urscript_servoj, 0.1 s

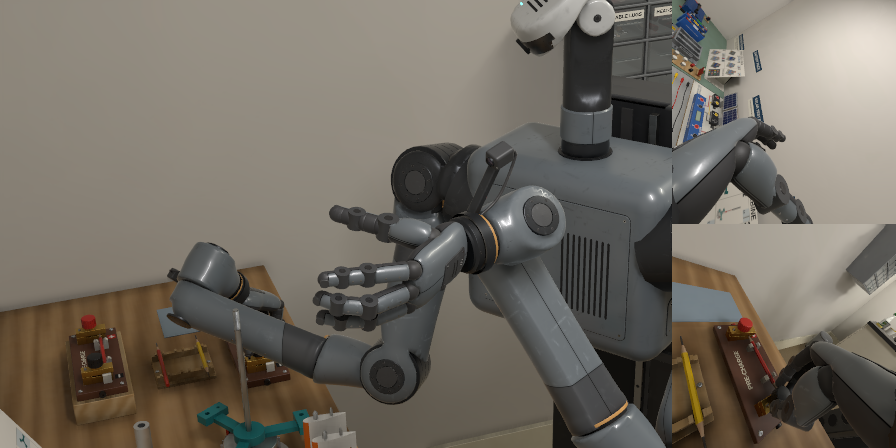R joints 15 -1 73 102 -53 -114 97, 121 -580 843, 1 -1 -100, -100 3 -1, 18, tips 18 29 123, 25 63 125, 6 63 125, -14 43 56. L joints 41 14 -33 134 -12 -80 143, 527 -11 1339, 59 -79 17, -80 -55 23, 96, tips 17 13 122, 29 -106 123, 6 -107 125, -18 -107 121. Torso joints 670. Base. Camera 1266 659 1819, -68 -61 -41, -65 76 -6
servoj([0.2697, -0.0165, 1.2678, 1.7843, -0.9199, -1.9962, 1.6890]) # right
rq_move(208) # right
set_thumb([0.018, 0.029, 0.123]) # right
set_index([0.025, 0.063, 0.125]) # right
set_middle([0.006, 0.063, 0.125]) # right
set_ring([-0.014, 0.043, 0.056]) # right
servoj([0.7113, 0.2515, -0.5690, 2.3446, -0.2064, -1.3947, 2.4991]) # left
rq_move(0) # left
set_thumb([0.017, 0.013, 0.122]) # left
set_index([0.029, -0.106, 0.123]) # left
set_middle([0.006, -0.107, 0.125]) # left
set_ring([-0.018, -0.107, 0.121]) # left
set_torso([0.670])
set_base([0.000, 0.000, 0.0000])

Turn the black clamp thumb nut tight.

servoj([0.2315, -0.0381, 1.2290, 1.8274, -0.8990, -1.9718, 1.6218]) # right
rq_move(201) # right
set_thumb([0.018, 0.027, 0.123]) # right
set_index([0.025, 0.064, 0.125]) # right
set_middle([0.006, 0.065, 0.125]) # right
set_ring([-0.013, 0.043, 0.056]) # right
servoj([0.7143, 0.2511, -0.5666, 2.3458, -0.2038, -1.3982, 2.4978]) # left
set_torso([0.669])
set_base([0.000, 0.000, -0.0002])
